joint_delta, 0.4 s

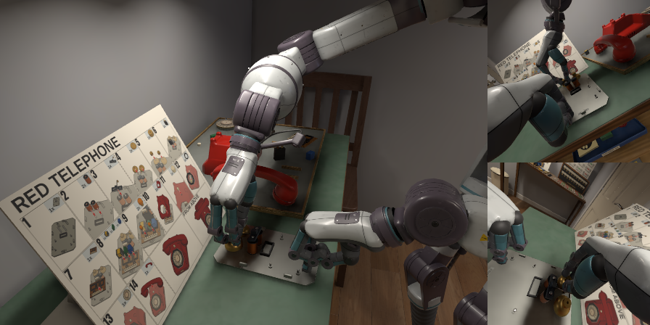R joints 73 36 -75 94 50 -48 22, 741 -31 52, 3 3 -100, 78 63 4, 7, tips 20 41 153, 33 67 154, 9 71 155. L joints 34 40 -41 113 35 -45 10, 624 79 24, 20 -18 -96, -75 60 -27, 0, tips 30 -54 100, 25 -63 154, 8 -54 93. Torso joints 523. Base. Camera 924 523 503, -31 -84 -44, -94 34 1

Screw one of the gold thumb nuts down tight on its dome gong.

R423423575537189213945493t502506499i500499499m500496498 L501498497494499499498500t500499500i499494501m500500500 B500500500
